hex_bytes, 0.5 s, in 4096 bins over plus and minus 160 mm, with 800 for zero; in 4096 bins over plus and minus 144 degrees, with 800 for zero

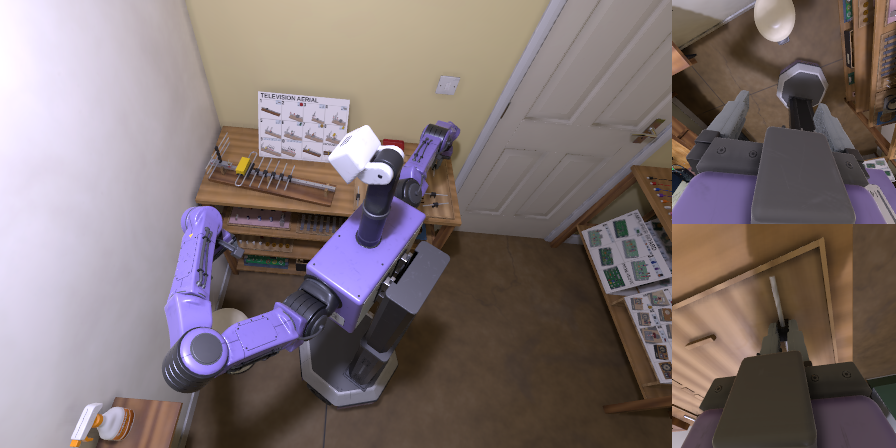R 559 1203 1169, 0 100 0, 97 0 -23, 15. L -285 911 460, 0 100 0, 60 0 80, 94. Base. Camera 1233, 5 83 55, 100 -6 0

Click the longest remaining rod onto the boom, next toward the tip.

7B8764669800800800FFF800800800800800800000800800800
